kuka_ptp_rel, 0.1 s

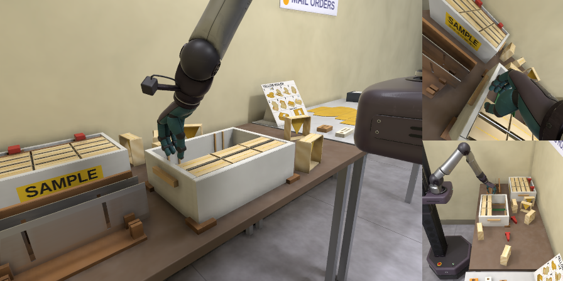R joints -9 47 25 108 74 -30 -63, 517 222 939, -4 -1 -100, 100 5 -4, 32, tips 15 24 125, 21 69 125, 4 73 126, -13 74 122, -28 75 109. Torso joints 796. Base. Camera 19 496 1145, 75 -59 -31, -63 -78 -5

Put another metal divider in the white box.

PTP_REL {A1 -2.50, A2 1.93, A3 1.09, A4 -3.43, A5 2.20, A6 -1.98, A7 -1.84}
GRIP(19.9)
SET_thumb({thumb_x 0.0, thumb_y -1.6, thumb_z 0.1})
SET_index({index_x 0.0, index_y 2.0, index_z 0.0})
SET_ring({ring_x 0.0, ring_y -3.1, ring_z 0.0})
